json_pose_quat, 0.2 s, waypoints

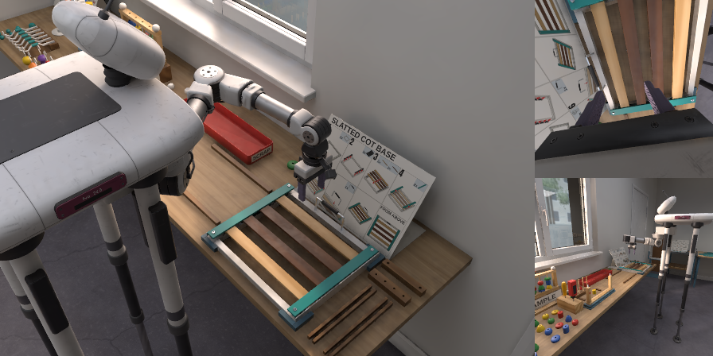R 625 -150 216, 1 0 -100, -100 1 -1, 70. Base. Camera -230 -895 1310, 49 54 -68, 74 -67 0
{"arm": {"position": [0.625, -0.150, 0.216], "rotation": [0.002, -0.705, 0.709, -0.003], "gripper": 0.070}, "base": [0.000, 0.000, 0.000]}

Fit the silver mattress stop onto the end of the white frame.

{"done": true}
